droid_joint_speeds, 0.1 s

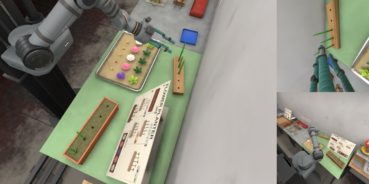R joints 30 -89 52 98 74 -48 41, 645 333 176, 83 25 -50, -26 -61 -75, 45. Torso joints 779. Base. Camera 715 -353 871, -15 45 -88, 93 37 3

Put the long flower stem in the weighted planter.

[-0.21, 0.36, 0.21, -0.41, -0.40, 0.37, -0.17, 0.65, 0.000, 0.000, 0.000, 0.00]
